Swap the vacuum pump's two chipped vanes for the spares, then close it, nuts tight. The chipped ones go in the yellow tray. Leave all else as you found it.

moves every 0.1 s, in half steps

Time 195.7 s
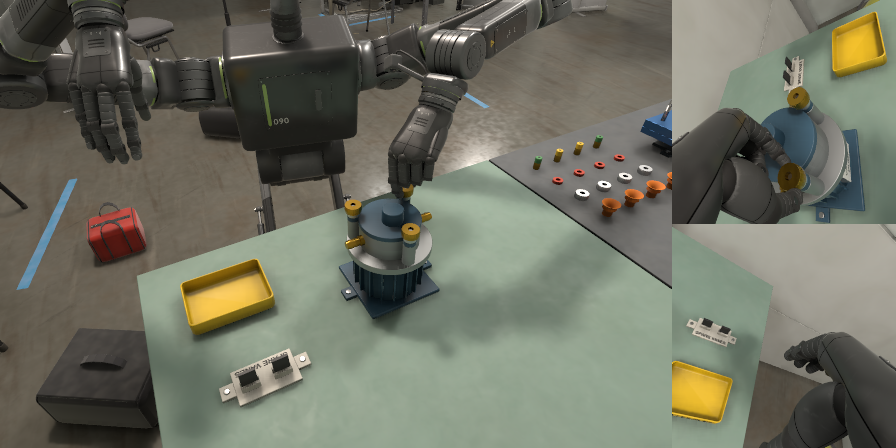C541 R428572388500600500517500401096t515488623i521606624m504606625r487607622l472604602e360565433 L528610400499600500554500584013t514473624i515435625m507456565r490459557l479460552e597555475

L498498502500408498500
L498498502500404498500t504489497m500499498r500499499l500499499e437426484
L498498502500400498500e444454458
L498498502500390498500e449488422
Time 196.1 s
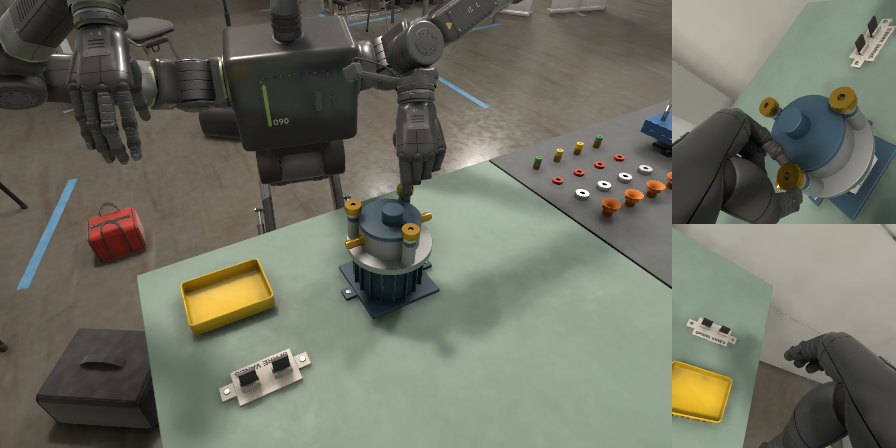C541 R428572388500600500517500401096t515488623i521606624m504606625r487607622l472604602e360565433 L528610400499600500502500600012t514472624i515434625m507455563r490459556l478459551e587542473

L498498500500384498500r499498499e450510400
L496498500498418498500e463514423
hold
L498496502500492498500
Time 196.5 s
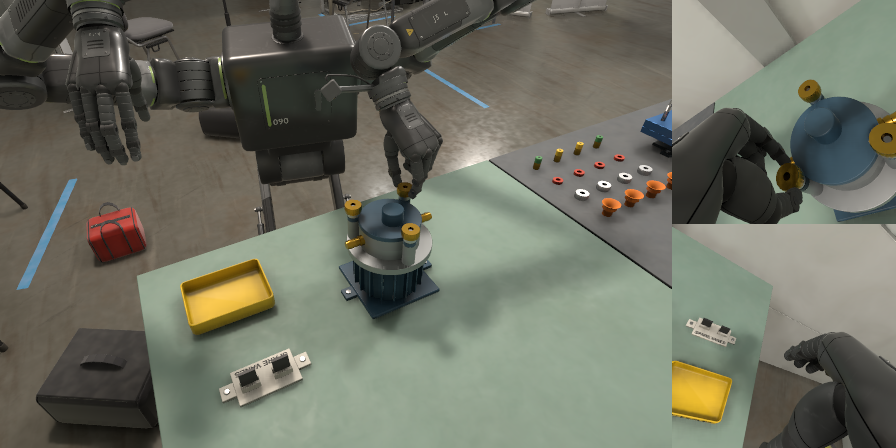C541 R428572388500600500517500401096t515488623i521606624m504606625r487607622l472604602e360565433 L527610400500600500442500582013t513473624i515434625m507455563r490457556l478458551e581544460

hold
hold
L498498500500508500500t502495499i500505499
L498498502500524500500t499500500i500501500
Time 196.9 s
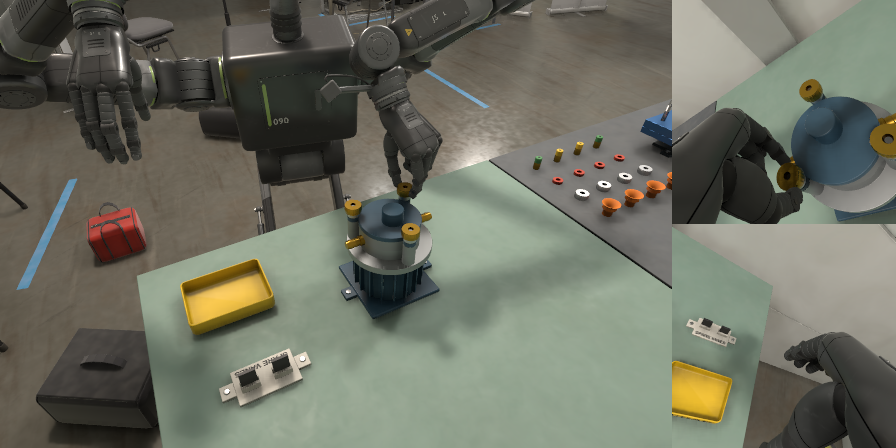C541 R428572388500600500517500401096t515488623i521606624m504606625r487607622l472604602e360565433 L527610400500600500443500582013t514473624i515434626m507455563r490457556l478458551e581544459

L498498502500564500500t500501500i500499500
L500498502502600500500t500502500i500499500e580564549
L502498502500614500500t500502500i500499500
L504498502498612500500t500503500i501498500
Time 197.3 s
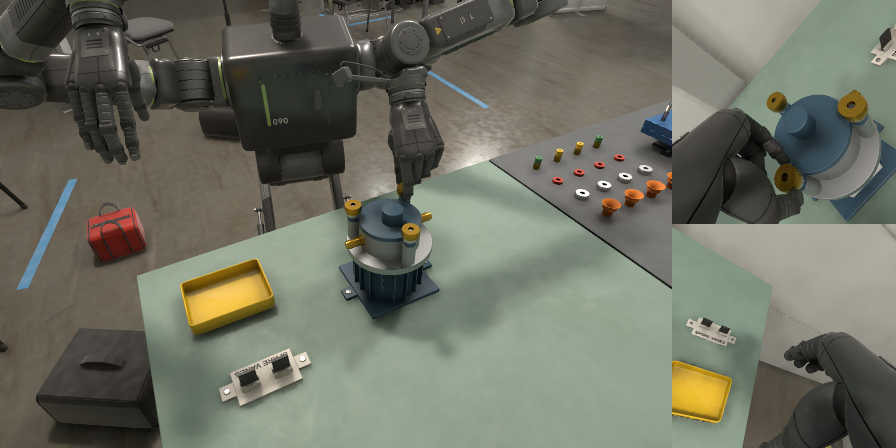C541 R428572388500600500517500401096t515488623i521606624m504606625r487607622l472604602e360565433 L527610400500600501495499600016t514475624i515432626m507455563r490457556l478458551e593554467

L502498502498608500500i501497500e551568534
L502498500498602500500i500497500m500501503r500502502l500501502
L502498500500598500500t501501500m500501506r500501504l500501503
L502496500500598502500m500500506r500503504l501502506e509546480
